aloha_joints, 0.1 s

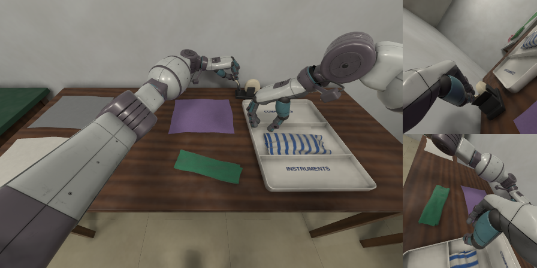R joints 120 69 -86 125 91 -60 1, 600 -207 955, -6 -6 -100, 57 82 -8, 30, tips 21 33 153, 29 83 155, 6 83 154. L joints 102 2 -52 30 128 -61 -101, 988 -170 916, 27 -65 -71, 12 75 -65, 0, tips 20 -49 154, 29 -64 155, 6 -57 152. Torso joints 375. Base. Head 0 49. Camera 233 0 1322, 66 0 -75, 0 -100 0
[1.775, 0.032, -0.915, 0.518, 2.226, -1.057, -1.770, 0.00, 0.020, -0.049, 0.154, 0.029, -0.064, 0.155, 0.006, -0.057, 0.152, 2.086, 1.206, -1.508, 2.182, 1.584, -1.042, 0.019, 0.25, 0.021, 0.033, 0.153, 0.029, 0.083, 0.155, 0.006, 0.083, 0.154, 0.375, 0.000, 0.000, 0.000, 0.003, 0.849]

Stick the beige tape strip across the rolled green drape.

[1.782, 0.047, -0.945, 0.564, 2.192, -1.026, -1.726, 0.00, 0.025, -0.083, 0.140, 0.028, -0.040, 0.145, 0.007, -0.053, 0.149, 2.086, 1.206, -1.508, 2.182, 1.584, -1.042, 0.020, 0.25, 0.021, 0.033, 0.153, 0.029, 0.083, 0.155, 0.006, 0.084, 0.155, 0.375, 0.000, 0.000, 0.000, 0.004, 0.848]
